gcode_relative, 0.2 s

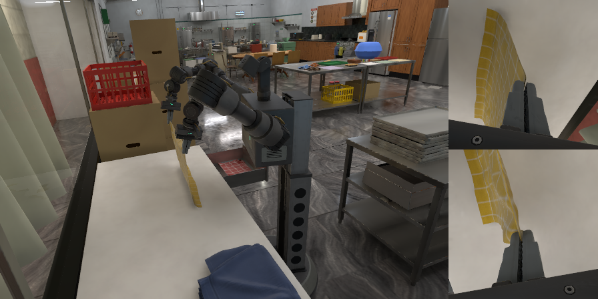R 542 -326 1106, 19 25 -95, 95 21 24, 2. L 442 126 1104, 27 -15 -95, 95 21 24, 2. Base. Camera 367 1301 1604, -8 -91 -40, -99 11 -5

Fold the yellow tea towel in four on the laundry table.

T1 G91 G1 X33.5 Y7.1 Z-25.0 A0.0 B0.0 C0.0 S1.0
T2 G91 G1 X33.0 Y7.6 Z-23.9 A-0.2 B-0.3 C-0.4 S2.0
